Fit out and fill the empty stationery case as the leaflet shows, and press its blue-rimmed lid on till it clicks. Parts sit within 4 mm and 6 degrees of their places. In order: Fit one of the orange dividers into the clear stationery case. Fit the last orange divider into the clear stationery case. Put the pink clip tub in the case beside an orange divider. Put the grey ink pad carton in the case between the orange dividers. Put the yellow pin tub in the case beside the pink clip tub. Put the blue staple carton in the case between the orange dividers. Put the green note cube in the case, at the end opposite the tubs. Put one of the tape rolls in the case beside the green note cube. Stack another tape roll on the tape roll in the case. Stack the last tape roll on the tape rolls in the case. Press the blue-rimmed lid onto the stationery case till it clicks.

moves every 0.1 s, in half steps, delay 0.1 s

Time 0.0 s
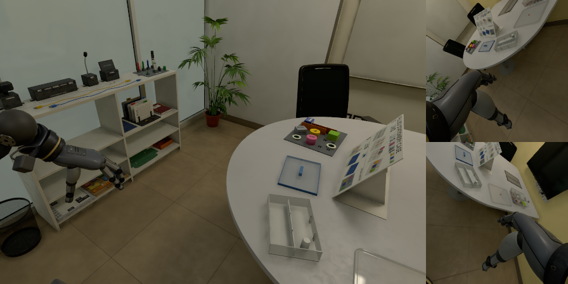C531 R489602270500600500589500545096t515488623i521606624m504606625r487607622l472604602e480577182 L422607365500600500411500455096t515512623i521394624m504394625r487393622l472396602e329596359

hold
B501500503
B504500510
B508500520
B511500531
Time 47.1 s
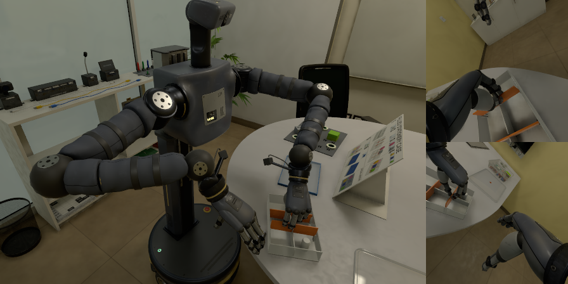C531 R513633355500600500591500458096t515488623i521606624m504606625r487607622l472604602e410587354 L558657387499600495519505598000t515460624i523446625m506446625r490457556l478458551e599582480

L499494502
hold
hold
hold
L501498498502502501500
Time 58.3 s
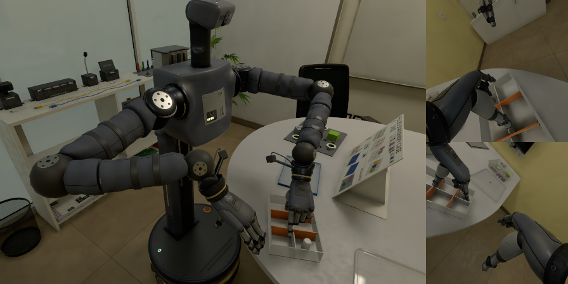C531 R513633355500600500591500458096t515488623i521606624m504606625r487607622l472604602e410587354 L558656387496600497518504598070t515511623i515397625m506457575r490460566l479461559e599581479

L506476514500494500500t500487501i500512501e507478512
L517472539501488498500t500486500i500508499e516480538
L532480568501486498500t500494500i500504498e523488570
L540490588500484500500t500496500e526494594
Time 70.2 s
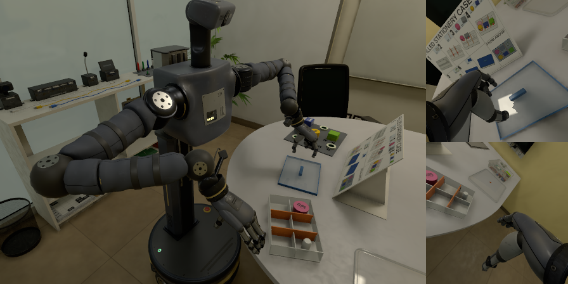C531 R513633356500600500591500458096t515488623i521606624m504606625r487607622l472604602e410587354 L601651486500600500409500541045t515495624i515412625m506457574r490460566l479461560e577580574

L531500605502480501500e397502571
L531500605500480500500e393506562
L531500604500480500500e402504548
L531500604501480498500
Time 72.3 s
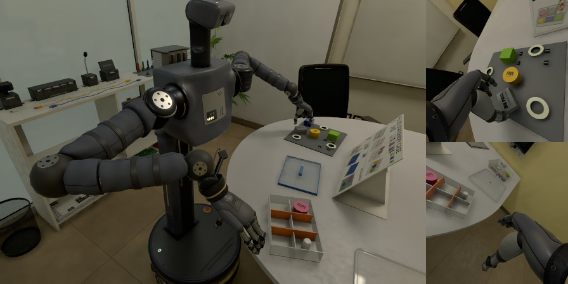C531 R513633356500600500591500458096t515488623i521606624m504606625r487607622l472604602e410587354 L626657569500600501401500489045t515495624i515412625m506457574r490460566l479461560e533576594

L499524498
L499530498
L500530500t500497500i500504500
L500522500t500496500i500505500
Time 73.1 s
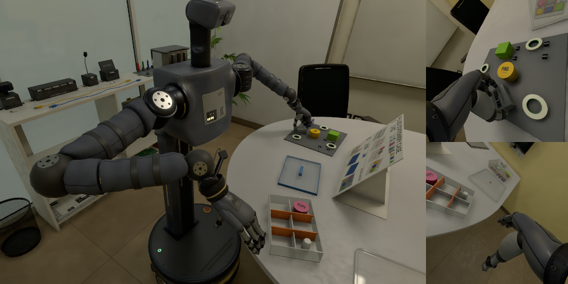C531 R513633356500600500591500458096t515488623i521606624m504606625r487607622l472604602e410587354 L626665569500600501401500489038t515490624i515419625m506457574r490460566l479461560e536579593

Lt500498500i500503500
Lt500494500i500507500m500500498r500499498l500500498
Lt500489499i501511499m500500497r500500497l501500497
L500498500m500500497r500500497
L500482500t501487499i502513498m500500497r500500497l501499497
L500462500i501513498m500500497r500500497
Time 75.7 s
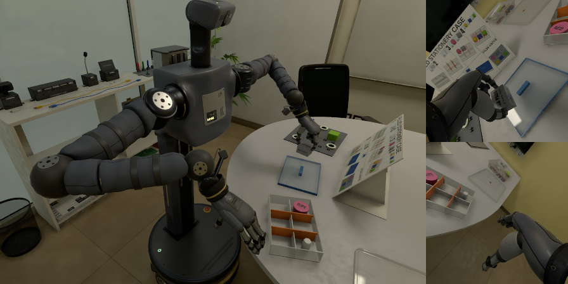C531 R513633356500600500591500458096t515488623i521606624m504606625r487607622l472604602e410587354 L601646481501600500432501573036t515489625i515421626m506455563r490458556l478458551e576579575

L471498397500530500500
L473498398500530500500e578506415
L472500400498530499500e569500410
L472500400498530499500
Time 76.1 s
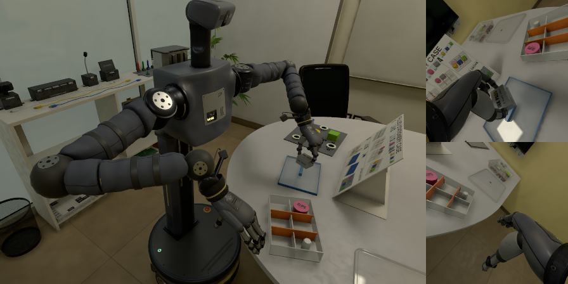C531 R513633356500600500591500458096t515488623i521606624m504606625r487607622l472604602e410587354 L594646459501600500450500587036t515489625i515421626m506455563r490458556l478458551e593580556

L470500399500530500500
L470498399500530500500
L472498400498530499500
L472500400498530499500
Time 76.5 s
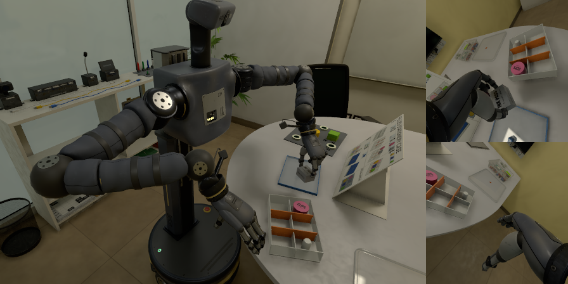C531 R513633356500600500591500458096t515488623i521606624m504606625r487607622l472604602e410587354 L588646436501600500472500596036t515489625i515421626m506455563r490458556l478458551e603581533

L472500400500530500500e521496396
L472498400500530500500e513494395
L472498400498530499500e506494399
L472500400498530501500e499496401
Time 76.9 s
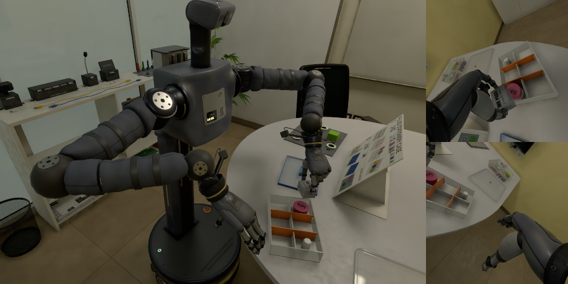C531 R513633355500600500591500458096t515488623i521606624m504606625r487607622l472604602e410587354 L581646414501600500495500600036t515489625i515421626m506455563r490458556l478458551e606581509

L475508409498528499500e492502408
L478518422498524499500
L485528452500514500500
L494530479500506500500
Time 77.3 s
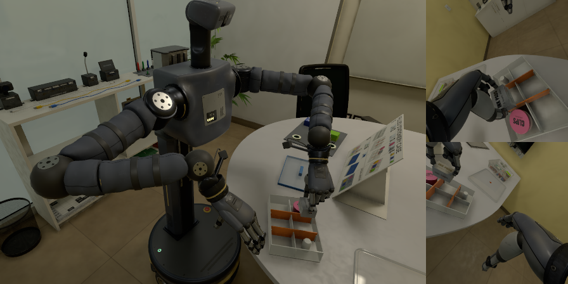C531 R513633355500600500591500458096t515488623i521606624m504606625r487607622l472604602e410587354 L575649395501600500515500599036t515489625i515421626m506455563r490458556l478458551e604582492

L499520496
hold
hold
L500500500498500499500
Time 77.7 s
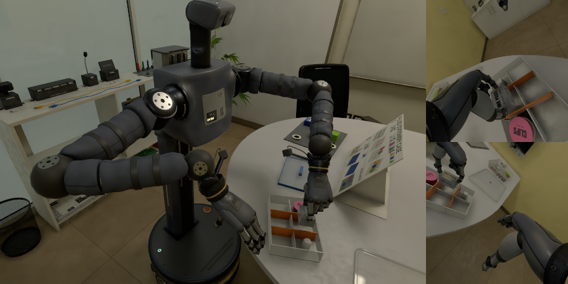C531 R513633356500600500591500458096t515488623i521606624m504606625r487607622l472604602e410587354 L575652394501600500516500599036t515489625i515421626m506455563r490458556l478458551e603584491

hold
hold
Lt502487499r500499500
hold
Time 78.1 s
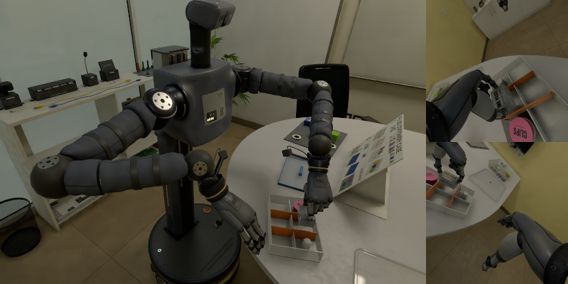C531 R513633356500600500591500458096t515488623i521606624m504606625r487607622l472604602e410587354 L575652393501600499516501599036t516489625i515421626m506455563r490457556l478458551e603584491

L499502502
L502512501
L502524499
L502532499501500502500
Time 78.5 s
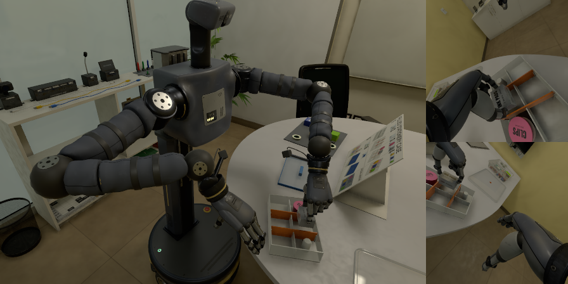C531 R513633356500600500591500458096t515488623i521606624m504606625r487607622l472604602e410587354 L575655393501600499516501599036t516489625i515421626m506455563r490457556l478458551e603586491

L502532499
L501522498
L500512500t500490499i500509499
L499506502t500497500i500503500
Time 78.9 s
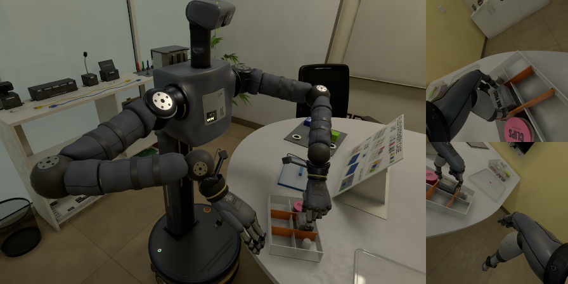C531 R513633355500600500591500458096t515488623i521606624m504606625r487607622l472604602e410587354 L576660393500600500516500599036t516489625i515421626m506455563r490457556l478458551e602589490

Lt500501500i500499500
L500502500t500502500i500498500
Lt500503500i500497500
hold
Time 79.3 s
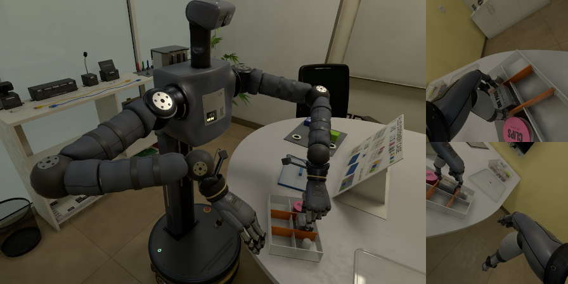C531 R513633355500600500591500458096t515488623i521606624m504606625r487607622l472604602e410587354 L575661393500600500516500599039t516491625i515418626m506455563r490457556l478458551e602589490

Lt500501500i501497500m500501502r500501502l500501501
L502496501t499499500i500498500m500501506r500503503l500501504
L501480502500498500500r500503504l500501503
L501464509500496500500t499502500i500497500m500500506r500501506l501501505e505474510
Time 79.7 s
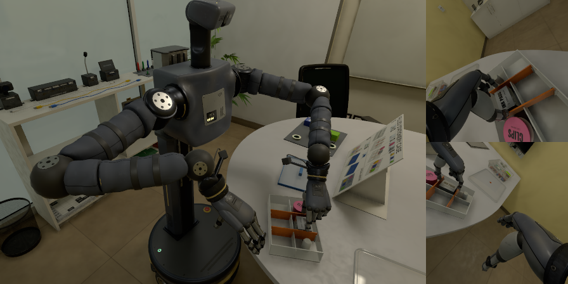C531 R513633355500600500591500458096t515488623i521606624m504606625r487607622l472604602e410587354 L576660393500600500516500599041t516492625i515416626m506456567r490459559l478459553e602589490

L510454530500492500500m500500506
L520454556500488500500r500501503l500500503
L532470581500484500500r500500502l500500502
L538488595500484500500m500500501r500500502
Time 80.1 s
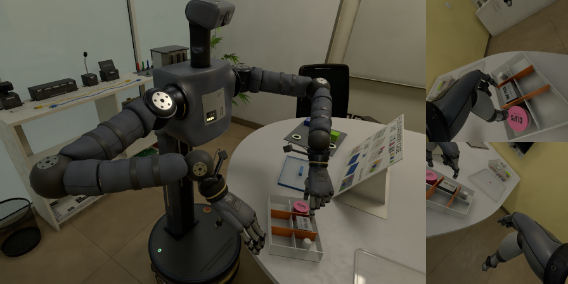C531 R513633355500600500591500458096t515488623i521606624m504606625r487607622l472604602e410587354 L580650404500600499506501600044t515494625i515413626m506456573r490460564l478460558e605583503

L540498602500484500500e501494607
L540500602500482500500r500500501e493490611
L540500602502482501500l501501501e485492604
L540502602502484501500e477496604
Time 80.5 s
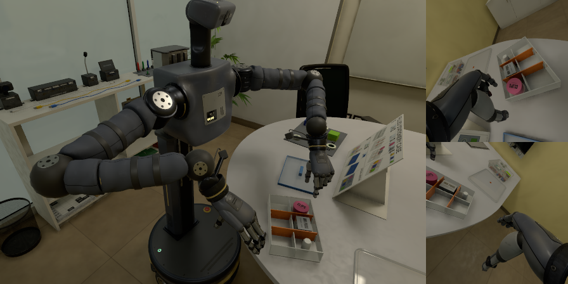C531 R513633355500600500591500458096t515488623i521606624m504606625r487607622l472604602e410587354 L589650427501600499493501600044t515494625i515413626m506456574r490460566l478461559e604581528

L540502602502484501500e470492606
L540500602502484501500
L539500600500484500500
L539500600500484500500
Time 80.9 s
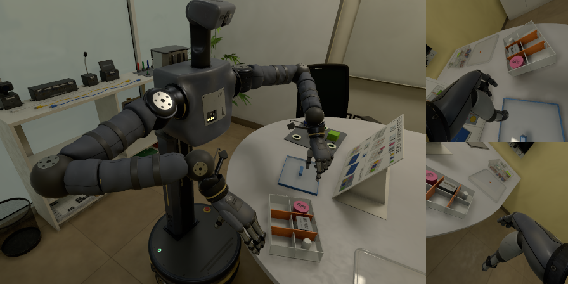C531 R513633356500600500591500458096t515488623i521606624m504606625r487607622l472604602e410587354 L599650449501600499481501598044t515494625i515413626m506456574r490460566l479461560e596580551

L540500602502484501500
L540500602502482501500
L540500602500482500500
L540500602500484500500
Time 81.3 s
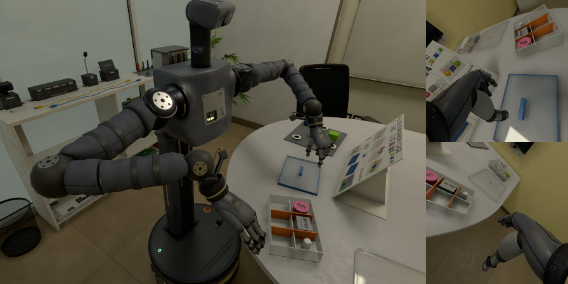C531 R513633356500600500591500458096t515488623i521606624m504606625r487607622l472604602e410587354 L608650472501600499468501595044t515494625i515413626m506456574r490460566l479461560e582580570

L540500602502484501500
L541500600502484501500
L541500600500484500500e435498543
L541500600500482500500e438504533
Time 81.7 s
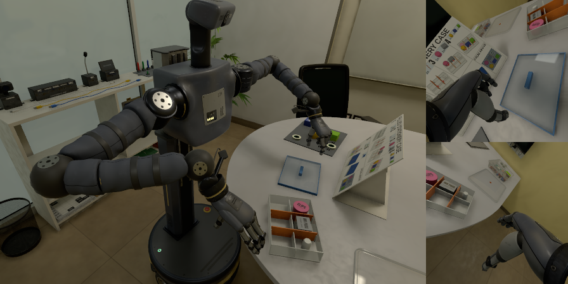C531 R513633356500600500591500458096t515488623i521606624m504606625r487607622l472604602e410587354 L617650495501600499456501590044t515494625i515413626m506456574r490460566l479461560e567579582

L540500602502482501500e447502530
L540500602502484501500e453500523
L540502602500484500500e459502519
L541500600500484500500e464508514
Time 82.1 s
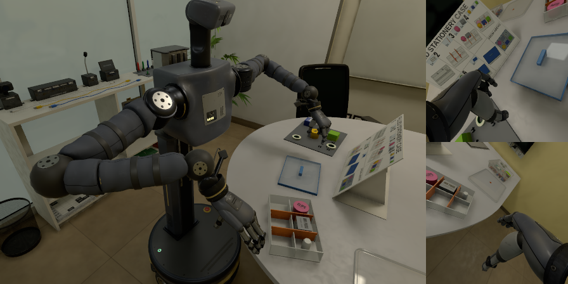C531 R513633356500600500591500458096t515488623i521606624m504606625r487607622l472604602e410587354 L626650517500600499445501583044t515494625i515413626m506456574r490460566l479461560e557579587

L540500602502482501500
L540500602502482501500
L541500600501484498500
L541500600501484498500
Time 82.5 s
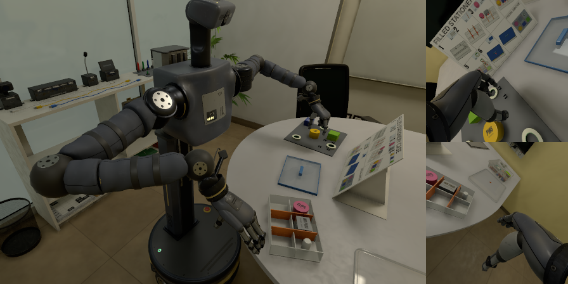C531 R513633356500600500591500458096t515488623i521606624m504606625r487607622l472604602e410587354 L635650539500600500435501576044t515494625i515413626m506456574r490460566l479461560e551581589

L538506595502484501500
L533514583502486501500e505514497
L523524555500490500500
L511528526
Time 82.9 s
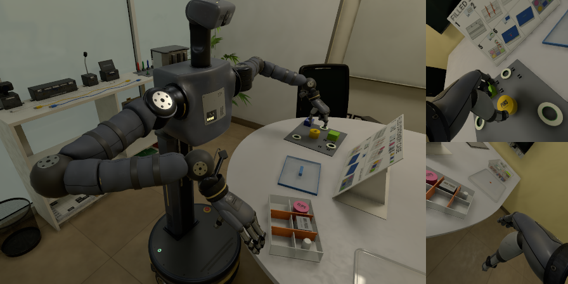C531 R513633356500600500591500458096t515488623i521606624m504606625r487607622l472604602e410587354 L643653557500600499427500568044t515494625i515413626m506456574r490460566l479461560e552583589

L503518509502498499500
hold
hold
hold
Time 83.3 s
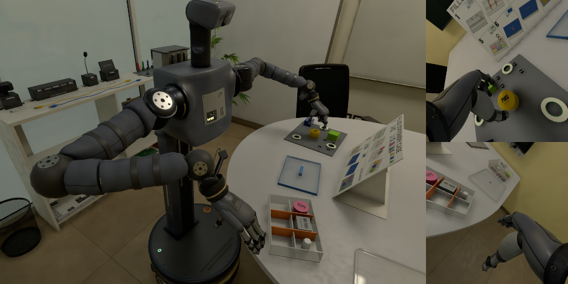C531 R513633356500600500591500458096t515488623i521606624m504606625r487607622l472604602e410587354 L643656558501600500426500568044t515494625i515413626m506456574r490460566l479461560e553584589

hold
L500512500499486502500
L498522501499472502500
L498528501500476500500
L498530499498486499500t500497500i500503500
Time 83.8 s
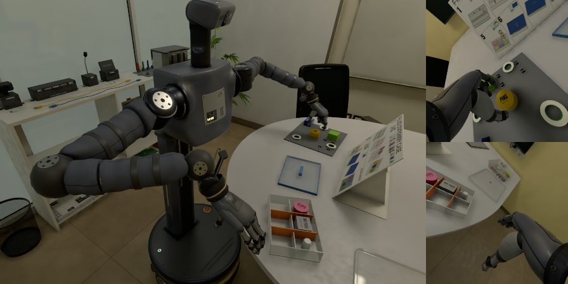C531 R513633356500600500591500458096t515488623i521606624m504606625r487607622l472604602e410587354 L643658558500600500420499560044t515494625i515413626m506456574r490460566l479461560e553582589

L500526500500494500500t500496500
L502518501i500504500
Lt500497500i500504500
L498502499t500497500i500504500
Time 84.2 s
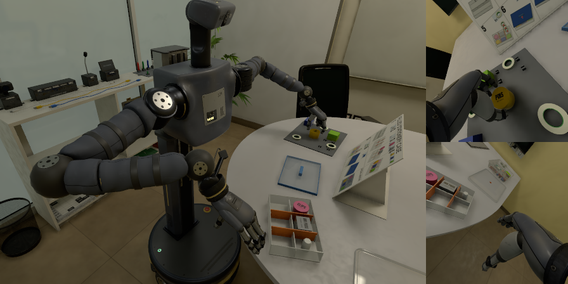C531 R513633356500600500591500458096t515488623i521606624m504606625r487607622l472604602e410587354 L643664558500600500416500554040t515491625i515416626m506456574r490460566l479461560e554582588

L498502499t500497500i500504500
Lt500497500i500505500
Lt500496500i499500500
Lt500498500i500503500
L500496500t501494499i501507499m500500498r500499498l500499498
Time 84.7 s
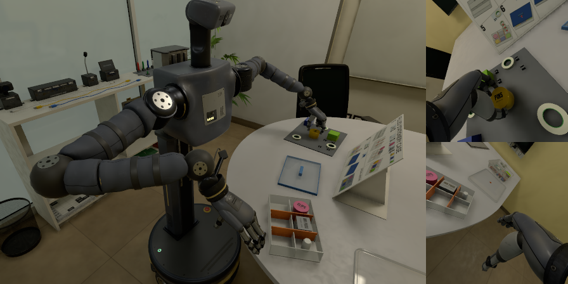C531 R513633356500600500591500458096t515488623i521606624m504606625r487607622l472604602e410587354 L643664558500600500416500555034t515487625i515420626m506456574r490460566l479461560e554582588

L500480500t501490499i501512498m500500497r500500497l501500497
L500462500t501489499m500500497r500500497l501500497
L499442498t501487499i501512499m500500497r500500497l501500497
L493430489t500487499m500500497r500500497
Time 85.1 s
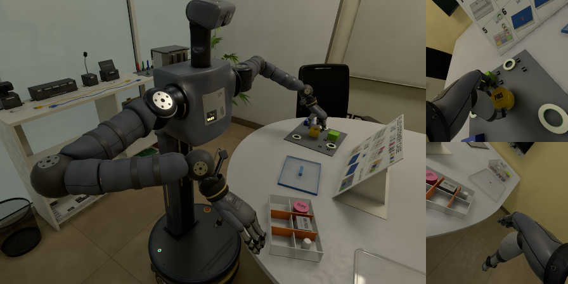C531 R513633356500600500591500458096t515488623i521606624m504606625r487607622l472604602e410587354 L643658558500600500416500555033t515487624i515423625m506456571r490460563l479461557e552580589

L481434467500502500500m500500497r500500497l500500498
L467448442500504500500i501512498m500500497r500500497l500500498
L457470422500506500500e479486506
L450490410500506500500m500500497r500499498l500499498e489490503
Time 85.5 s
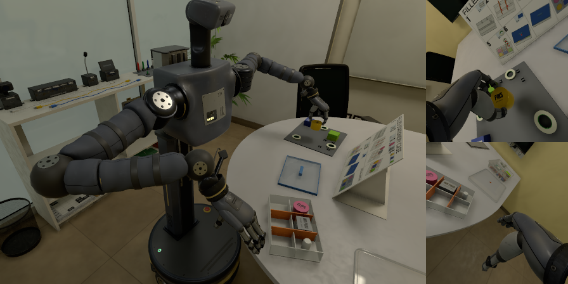C531 R513633356500600500591500458096t515488623i521606624m504606625r487607622l472604602e410587354 L639646551500600500417500556033t515487624i515422626m506456567r490460560l479461554e548577591

L447498405500506500500e496488501
L446500404500506500500m500500497r500499498l500499498e502490501
L447500405499506502500e514496496
L447500405498506501500e521500494
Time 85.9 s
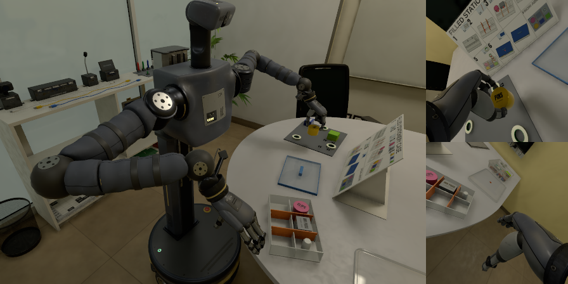C531 R513632355500600500591500458096t515488623i521606624m504606625r487607622l472604602e410587354 L625645528501600501420500560033t515487625i515422625m506456564r490459557l478459552e547574591

L445502406499506502500m500499499r499498499l500499499e525508493
L447498405500506500500e535512490
L447500405500508500500
L447500405498508501500
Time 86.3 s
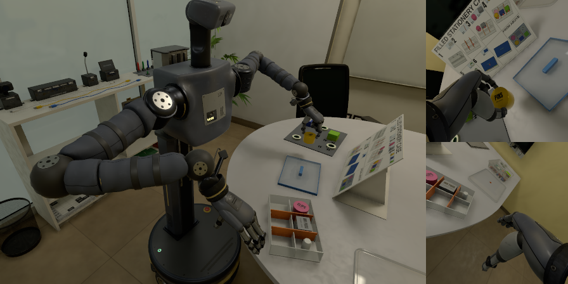C531 R513633356500600500591500458096t515488623i521606624m504606625r487607622l472604602e410587354 L613645508500600501423500564033t515487625i515422625m506455562r490458556l478458551e555576588

L447500405498506501500
L447500407500506500500
L447500407500506500500
L446500404500506500500
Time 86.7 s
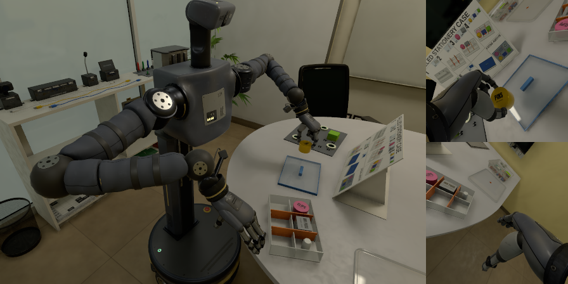C531 R513633356500600500591500458096t515488623i521606624m504606625r487607622l472604602e410587354 L601645487500600501427500568033t515487625i515422625m506455562r490457556l478458551e571578579

L446500404499506502500
L449500405499506502500e597508402
L449500405500506500500e591506386
L447498405500506500500
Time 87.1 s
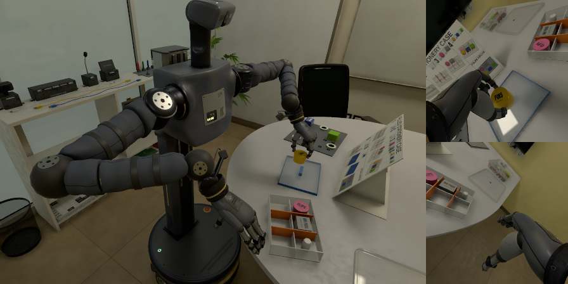C531 R513633356500600500591500458096t515488623i521606624m504606625r487607622l472604602e410587354 L590645466500600501430500571033t515487625i515422625m506455562r490457556l478458551e592580557

L443500405500506500500
L445500406498506499500
L445500406500506500500e541514360
L446498404500506500500e527506356
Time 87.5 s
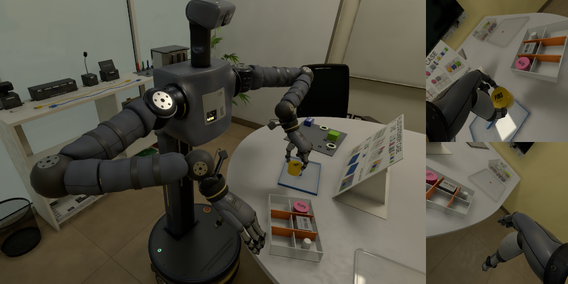C531 R513633356500600500591500458096t515488623i521606624m504606625r487607622l472604602e410587354 L577645445500600500433500574033t515487625i515422625m506455562r490457556l478458551e604584527

L446498404500508500500
L447502407500508500500
L451508414498506499500
L456516426498506499500e485514405
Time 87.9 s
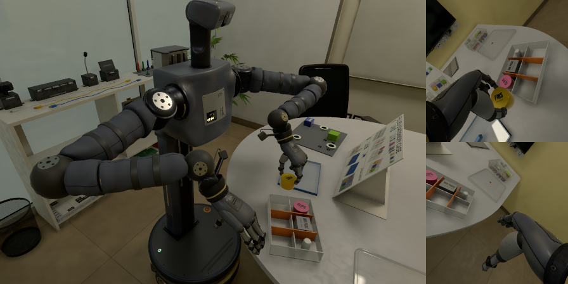C531 R513633355500600500591500458096t515488623i521606624m504606625r487607622l472604602e410587354 L565646424500600501437500578033t515487625i515422625m506455562r490457556l478458551e604587499

L471526451
L488532478
L497522495
hold
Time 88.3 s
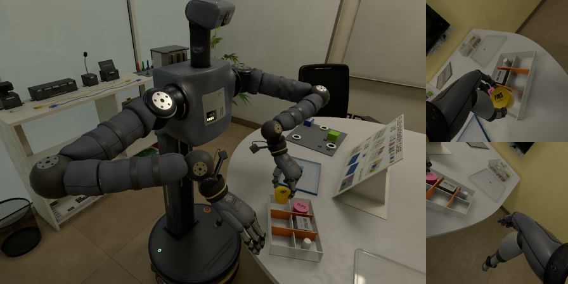C531 R513633355500600500591500458096t515488623i521606624m504606625r487607622l472604602e410587354 L560651415501600501439500579033t515487625i515422625m506455562r490457556l478458551e602590490

L501500502
hold
Lt502487498
hold
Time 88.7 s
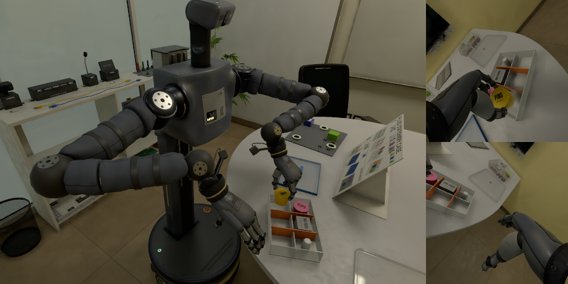C531 R513633356500600500591500458096t515488623i521606624m504606625r487607622l472604602e410587354 L560652415500600500439500579033t515487625i515422625m506455562r490457556l478458551e602591491

hold
L498512499502500501500
L498526499
L500534500
